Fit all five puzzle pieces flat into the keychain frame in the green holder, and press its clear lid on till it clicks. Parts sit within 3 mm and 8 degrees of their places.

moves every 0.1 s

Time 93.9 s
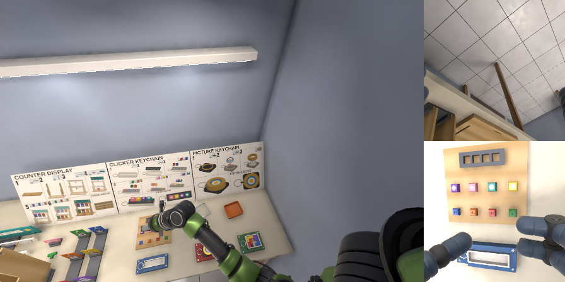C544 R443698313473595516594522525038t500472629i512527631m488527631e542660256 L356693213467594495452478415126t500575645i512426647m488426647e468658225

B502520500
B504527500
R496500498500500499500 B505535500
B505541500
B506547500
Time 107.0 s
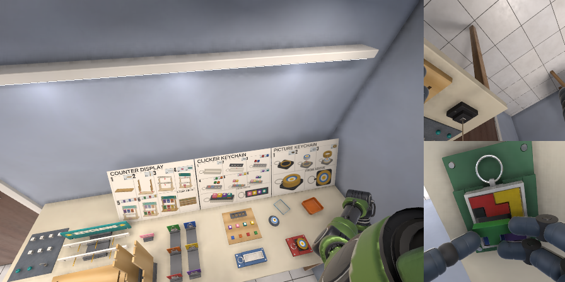C544 R664724314509600497494503600019t500479630i512520631m488509630e594645280 L356693213467594495451478415126t500575645i512426647m488426647e468658225

hold
R499500500499500499500t500502499
R499500501498499498500
R498500501
R498500500499500498500
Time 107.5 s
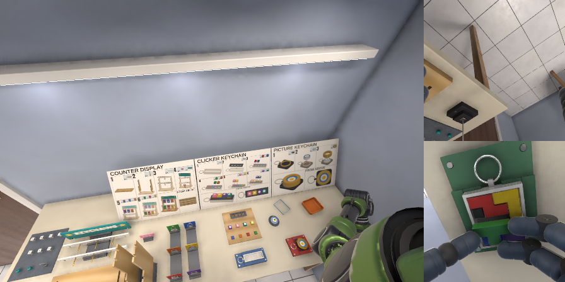C544 R664724315511599496493505600019t500479630i512520630m488509630e594644281 L356693213467594495451478415126t500575645i512426647m488426647e468658225

hold
R499499500500500499500
hold
hold
R499499499
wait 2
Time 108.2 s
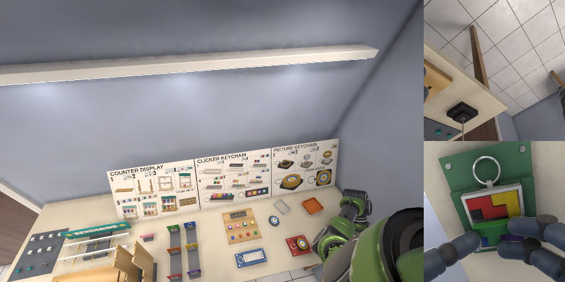C544 R664724315512599495493505600019t500479630i512520630m488509630e593645281 L356693213467594495451478415126t500575645i512426647m488426647e468658225

hold
R499500499500499499500
hold
R499500499
R500501499500500500500
hold
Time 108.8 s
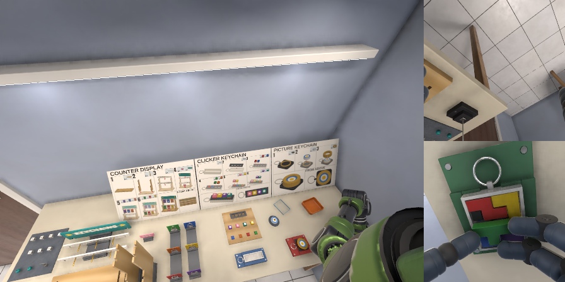C544 R664725315513599495492506600019t500479630i512520630m488509630e593645281 L356693213467594495451478415126t500575645i512426647m488426647e468658225

R500502499
hold
R499502499t500503499i500498499
hold
hold
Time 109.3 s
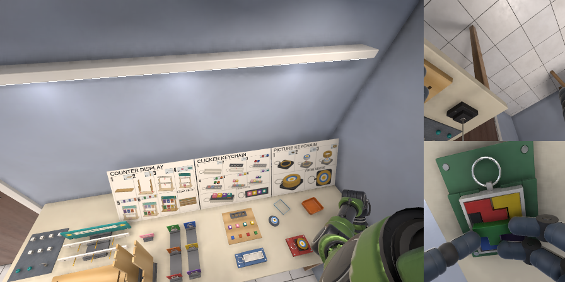C544 R664726315513599495493506600019t500479630i512521631m488509630e593644281 L356693213467594495451478415126t500575645i512426647m488426647e468658225

hold
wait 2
R498499498
R497498498
hold
hold
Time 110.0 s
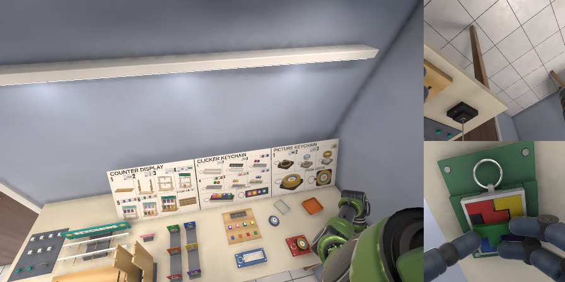C544 R663726315512599495493506600019t500480630i512521631m488509630e593645281 L356693213467594495451478415126t500575645i512426647m488426647e468658225

hold
Rt500501499
Ri500499500
Rt500499500i500501500m500501500
Rt500498500i500502500m500503500
Rt500496500i500504500m500504500
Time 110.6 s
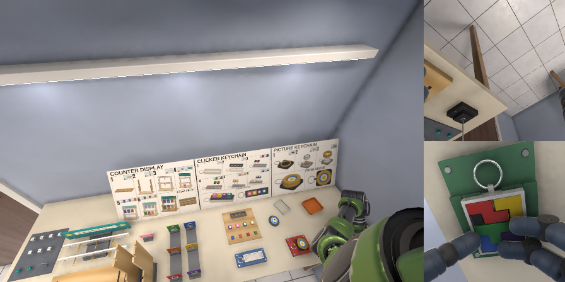C544 R663726315512599495493506600020t500479629i512522631m488510630e593645281 L356693213467594495451478415126t500575645i512426647m488426647e468658225

Rt500495500i500505500m500514501
Rt500497500i500502500
hold
Ri500499500
Rm500502500
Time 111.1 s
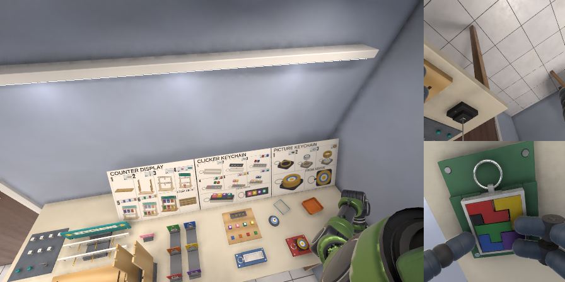C544 R663726315512599495493506600033t500475629i512525631m488524631e593645281 L356693213467594495451478415126t500575645i512426647m488426647e468658225

hold
hold
R500491499501500503500t500496500i500504500m500504500
R500483499503500507500
R501476499504500510500i500503500
R501475498504500510500
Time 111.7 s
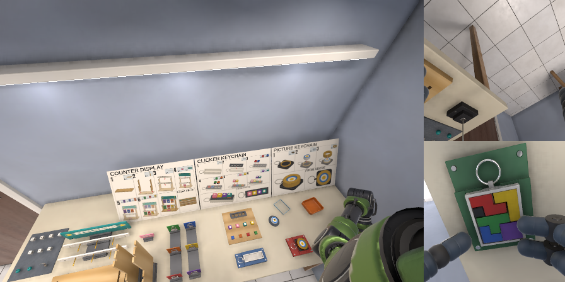C544 R663721315505600498492502600040t500471630i512528631m488528631e594645280 L356693213467594495451478415126t500575645i512426647m488426647e468658225

R500482498503500507500
hold
R499496499
R499498499500500501500
hold
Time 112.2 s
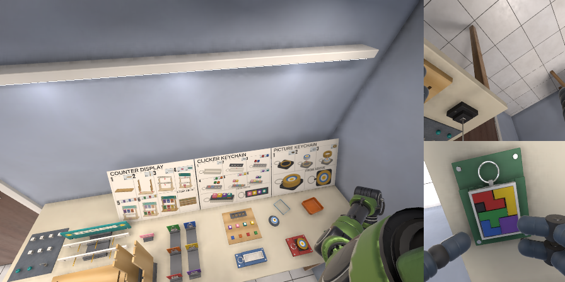C544 R663717315500600500492500600040t500471630i512528631m488528631e595644280 L356693213467594495451478415126t500575645i512426647m488426647e468658225

hold
Rt500498502i500502502m500502502
Rt500488511i500512510m500511510
Rt500472516i500528516m500528516
Rt500462513i500534513m500534513
Rt500469505i500528506m500528506
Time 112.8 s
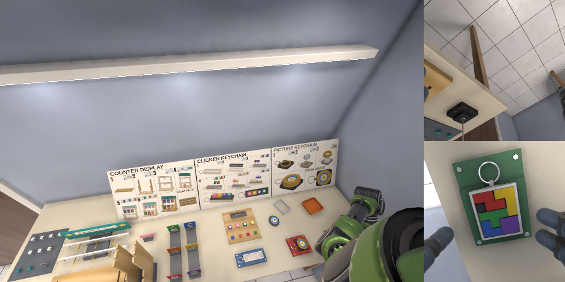C544 R663717315500600500492500600094t500443646i512555647m488555646e596644280 L356693213467594495451478415126t500575645i512426647m488426647e468658225

Rt500483500m500515501
Rt500493499i500510499m500510499
hold
hold
R493496502503494494500t500509500i500491500m500491500
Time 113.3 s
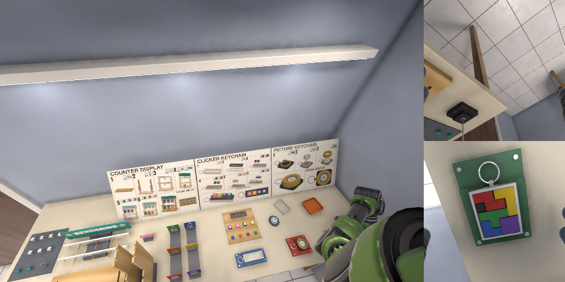C544 R663717315500600500492500600126t500425645i512574647m488574646e596644280 L356693213467594495451478415126t500575645i512426647m488426647e468658225

R486493506506488489500t500512500i500488500m500488500
R475493511510480482500t500511500i500489500m500489500
R466492516511473477500t500511499i500490499m500489499
R456493521509464477500t500511500i500489500m500489500
R450494526505457480500t500511500i500489500m500488500
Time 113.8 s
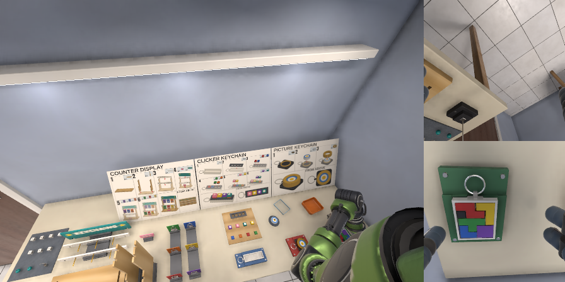C544 R654715320521597515462494592095t500443646i512556647m488555647e574656267 L356693213467594495452478415126t500575645i512426647m488426647e468658225

R446496531499452485500t500512500i500488500m500488500
R444498533495449488500t500506500i500495500m500496500
R443500534492448489500t500504500i500497500m500497500
R443502534492448490500t500503500i500497500m500497500
R442504534492448490500t500504500i500495500m500495500
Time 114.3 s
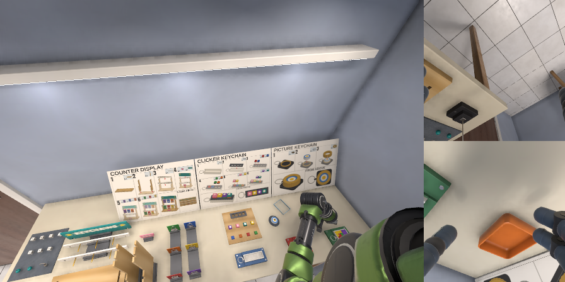C544 R631714335523594526411510543075t500454646i512546647m488546647e558660254 L356693213467594495452478415126t500575645i512426647m488426647e468658225

R443505534492449490500t500500499i500500499m500499500
R444507533490449493500t500504500i500497500m500497500
R447509533486451497500t500502500m500498500
R455511530481457503500t500504500i500497500m500497500
R463513526478464507500t500499500m500499500
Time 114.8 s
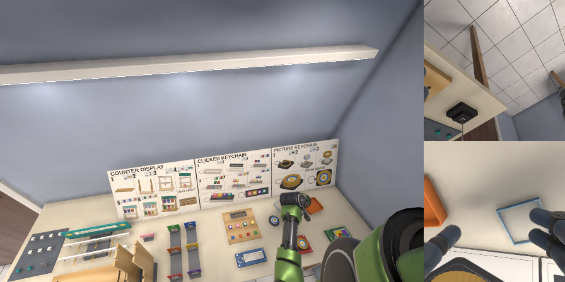C544 R608717349512597522406518472067t500458645i512542647m488542647e555661251 L356693213467594495451478415126t500575645i512426647m488426647e468658225

R473515520478473509500t500499500
R482515514482481509500t500499500
R490510507488489506500
hold
hold
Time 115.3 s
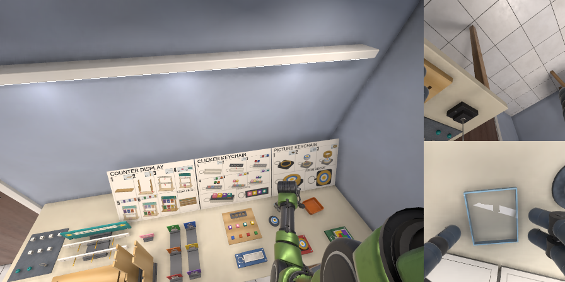C544 R600723353500600500416500445067t500457645i512541646m488541647e559659262 L356693213467594495451478415126t500575645i512426647m488426647e468658225

hold
hold
R500500500
R500504500500501500500
R500510500
